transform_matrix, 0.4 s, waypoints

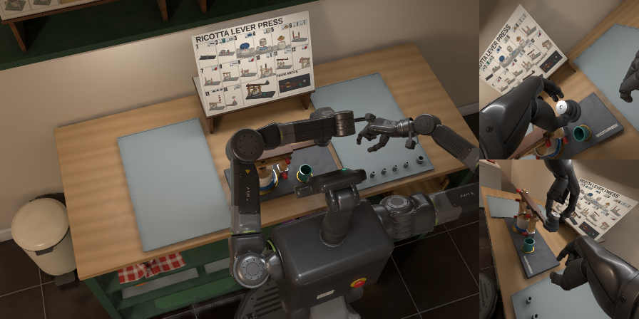R 352 -328 180, 1 37 -93, 76 60 25, 15, tips 15 26 124, 15 69 125, 7 43 74, -10 41 66, -22 39 60. L 420 -196 239, 1 3 -100, -99 12 -1, 37, tips 16 -21 124, 24 -73 125, 7 -73 125, -10 -40 66, -22 -39 59. Base. Camera -410 425 1708, 48 -19 -86, -35 -94 1
right matrix: -0.647 0.763 0.014 0.352 0.711 0.596 0.374 -0.328 0.276 0.252 -0.928 0.180; gripper: 0.015; thumb: 0.015 0.026 0.124; index: 0.015 0.069 0.125; middle: 0.007 0.043 0.074; ring: -0.010 0.041 0.066; little: -0.022 0.039 0.060
left matrix: -0.116 -0.993 0.011 0.420 -0.993 0.116 0.033 -0.196 -0.034 -0.007 -0.999 0.239; gripper: 0.037; thumb: 0.016 -0.021 0.124; index: 0.024 -0.073 0.125; middle: 0.007 -0.073 0.125; ring: -0.010 -0.040 0.066; little: -0.022 -0.039 0.059
base: 0.000 0.000 0.000

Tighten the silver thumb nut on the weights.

right matrix: -0.647 0.763 0.014 0.352 0.711 0.596 0.374 -0.328 0.277 0.252 -0.927 0.180; thumb: 0.016 0.026 0.124; index: 0.015 0.068 0.125; little: -0.021 0.039 0.059
left matrix: 0.122 -0.992 0.011 0.419 -0.991 -0.121 0.047 -0.195 -0.045 -0.016 -0.999 0.239; little: -0.021 -0.039 0.059
